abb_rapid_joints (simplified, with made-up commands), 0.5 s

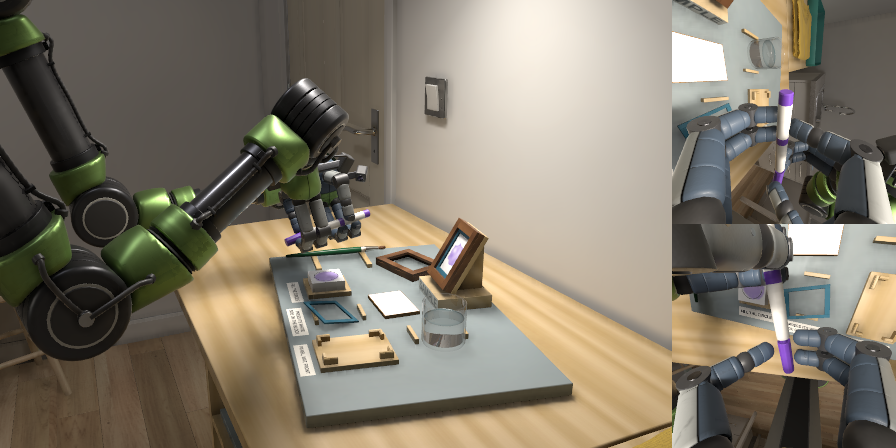R joints -25 18 107 50 -97 117, 498 93 996, 9 25 -96, 25 -94 -22, 19, tips 0 -19 130, 12 17 131, -12 17 131. L joints 13 11 89 105 -91 91, 574 97 1012, 25 -87 -42, -5 -44 90, 5, tips 0 11 128, 12 -11 131, -12 -11 131. Torso joints 639. Base. Camera 384 -812 1310, 17 94 -30, 98 -18 -2
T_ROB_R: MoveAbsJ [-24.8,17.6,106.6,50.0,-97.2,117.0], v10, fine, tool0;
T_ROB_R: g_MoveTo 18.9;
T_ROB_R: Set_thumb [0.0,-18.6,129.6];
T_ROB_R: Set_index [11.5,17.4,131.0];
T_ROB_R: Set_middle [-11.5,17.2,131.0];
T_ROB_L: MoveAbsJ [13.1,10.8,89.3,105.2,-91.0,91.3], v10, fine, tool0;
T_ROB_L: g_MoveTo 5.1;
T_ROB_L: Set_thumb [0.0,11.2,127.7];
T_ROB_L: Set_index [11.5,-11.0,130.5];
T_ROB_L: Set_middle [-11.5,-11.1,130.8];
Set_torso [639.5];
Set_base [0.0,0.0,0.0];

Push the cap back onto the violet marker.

T_ROB_R: MoveAbsJ [-24.7,16.6,107.8,50.7,-98.7,114.8], v20, fine, tool0;
T_ROB_R: g_MoveTo 19.1;
T_ROB_R: Set_thumb [0.0,-18.8,129.7];
T_ROB_R: Set_index [11.5,17.4,130.2];
T_ROB_R: Set_middle [-11.5,16.5,131.0];
T_ROB_L: g_MoveTo 0.0;
T_ROB_L: Set_thumb [0.0,4.1,124.6];
T_ROB_L: Set_index [11.5,-1.1,124.5];
T_ROB_L: Set_middle [-11.5,-2.9,126.5];
